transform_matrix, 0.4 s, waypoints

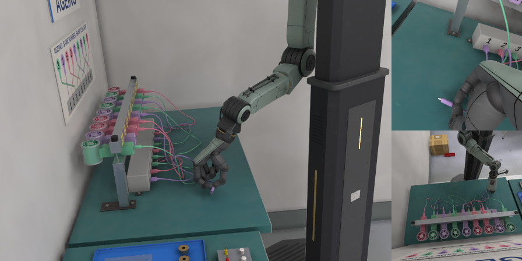R 15 444 24, -32 1 -95, 73 64 -24, 0, tips 22 46 129, 25 64 131, 8 52 81, -14 48 73. Base. Camera -986 1089 713, 80 -47 -38, -53 -84 -7
matrix: -0.600 0.734 -0.318 0.015 0.772 0.636 0.013 0.444 0.212 -0.238 -0.948 0.024; gripper: 0.000; thumb: 0.022 0.046 0.129; index: 0.025 0.064 0.131; middle: 0.008 0.052 0.081; ring: -0.014 0.048 0.073
base: 0.000 0.000 0.000

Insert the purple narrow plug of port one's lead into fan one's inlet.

matrix: -0.592 0.739 -0.323 0.015 0.775 0.631 0.022 0.442 0.220 -0.237 -0.946 0.024; thumb: 0.024 0.055 0.124; index: 0.027 0.055 0.126; middle: 0.008 0.053 0.076; ring: -0.014 0.050 0.068
